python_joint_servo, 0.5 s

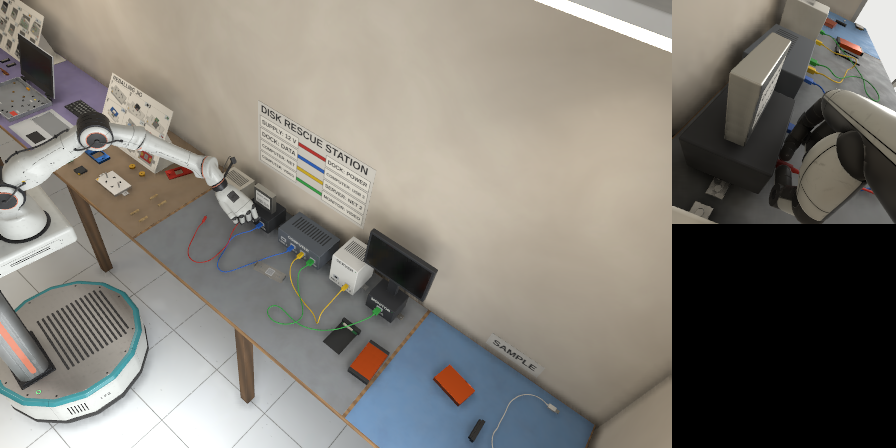R joints 21 55 75 133 -38 -56, 766 -358 35, 25 2 -97, 8 -100 0, 0, tips 23 50 155, 26 79 157, 9 64 89, -15 61 79, -32 59 72. Torso joints 564. Base. Camera -63 -1500 1550, 53 43 -73, 71 -70 11
arm.servo_j([0.363, 0.967, 1.310, 2.326, -0.671, -0.982])
arm.gripper.move(0.000)
arm.move_thumb(0.023, 0.050, 0.155)
arm.move_index(0.026, 0.079, 0.157)
arm.move_middle(0.009, 0.064, 0.089)
arm.move_ring(-0.015, 0.061, 0.079)
arm.move_little(-0.032, 0.059, 0.072)
torso.move(0.564)
base.move(0.000, 0.000, 0.000)

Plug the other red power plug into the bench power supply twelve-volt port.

arm.servo_j([0.377, 0.895, 1.381, 2.316, -0.629, -1.025])
arm.gripper.move(0.022)
arm.move_thumb(0.024, 0.037, 0.155)
arm.move_index(0.024, 0.096, 0.156)
arm.move_middle(0.009, 0.062, 0.103)
arm.move_ring(-0.014, 0.056, 0.089)
arm.move_little(-0.031, 0.056, 0.080)
